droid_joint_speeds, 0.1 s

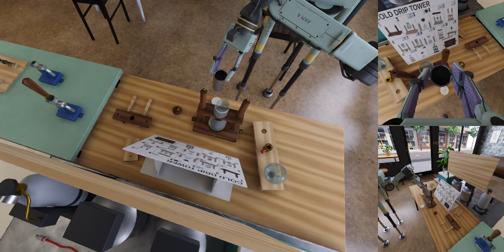R joints -25 111 60 123 92 96 -79, 596 -290 320, 55 -23 -80, -39 -92 0, 50. Torso joints 583. Base. Camera 1033 -248 843, -36 -15 -92, -32 95 -3

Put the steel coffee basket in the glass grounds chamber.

[-0.13, -0.10, 0.11, -0.21, 0.21, 0.07, 0.10, 0.66, -0.001, 0.000, 0.000, 0.00]
